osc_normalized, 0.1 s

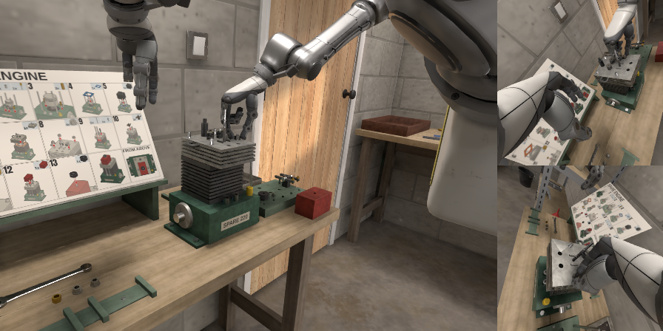R 611 -71 255, 0 0 -100, 55 84 0, 4, tips 16 37 135, 16 68 135, 7 47 81, -11 44 71. L 594 194 352, 0 0 -100, -81 58 0, 66, tips 12 -10 134, 26 -92 135, 7 -92 135, -11 -44 71. Base. Camera 42 512 422, 64 -71 -29, -73 -68 6

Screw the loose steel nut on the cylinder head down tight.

[-0.003, 0.003, 0.000, -0.001, 0.002, -0.021, 1.00, 0.004, 0.019, -0.007, 0.006, -0.019, -0.006, 0.003, 0.001, -0.008, 0.000, 0.000, -0.013, 0.000, 0.000, 0.000, 0.000, 0.000, 0.000, -0.28, 0.000, 0.000, 0.000, 0.000, 0.000, 0.000, 0.000, 0.000, 0.000, 0.000, 0.000, 0.000, 0.000, 0.000, 0.000]
